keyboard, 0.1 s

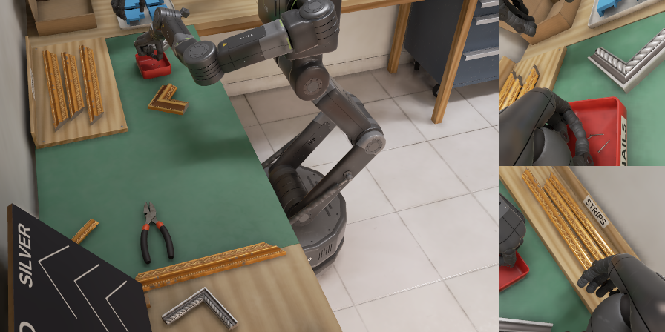R -410 967 1813, 0 100 0, -73 0 -68, 60, tips 15 9 124, 21 84 126, 4 84 125, -13 85 121, -28 87 109. L -332 1075 1679, 0 100 1, 80 0 -60, 0, tips 18 -39 106, 19 -50 107, 6 -45 65, -10 -42 57, -22 -41 52. Base. Camera 1109, 0 69 73, 100 0 0

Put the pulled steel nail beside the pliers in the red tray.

L> f8
